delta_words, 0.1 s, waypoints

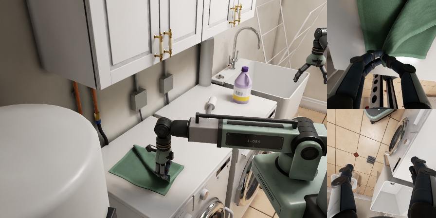R 769 645 1400, 0 100 0, -97 0 24, 126, tips 0 -75 146, 12 74 147, -12 74 147. L -7 865 931, 1 100 0, 51 0 86, 0, tips 0 9 146, 12 -4 147, -12 -5 147. Camera 931, -1 50 87, 100 1 0

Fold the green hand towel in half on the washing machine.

R right 1 down 1 L left 12 down 30 near 15 tipleft 1t500468479i500524486m500524486
